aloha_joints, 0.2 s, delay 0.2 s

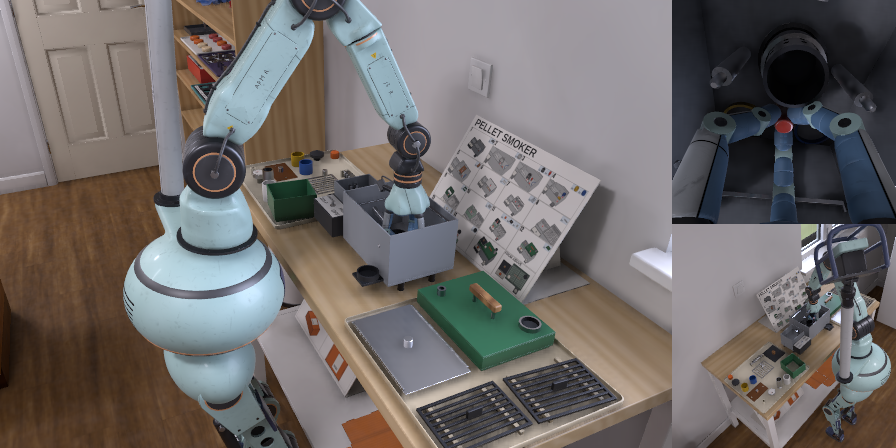R joints 14 24 126 -4 25 10, 376 -111 76, 1 -5 -100, 94 -34 2, 10, tips 0 -12 146, 11 6 145, -13 7 146. Torso joints 320. Base. Camera -236 -1088 786, 36 79 -50, 91 -41 -1
[0.253, 0.417, 2.205, -0.077, 0.433, 0.170, 0.07, 0.000, -0.012, 0.146, 0.011, 0.006, 0.145, -0.013, 0.007, 0.146, 0.320, 0.000, 0.000, 0.000]

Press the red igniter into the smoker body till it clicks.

[0.253, 0.419, 2.203, -0.076, 0.436, 0.170, 0.11, 0.000, -0.016, 0.146, 0.014, 0.008, 0.146, -0.016, 0.009, 0.146, 0.321, 0.000, 0.000, 0.000]
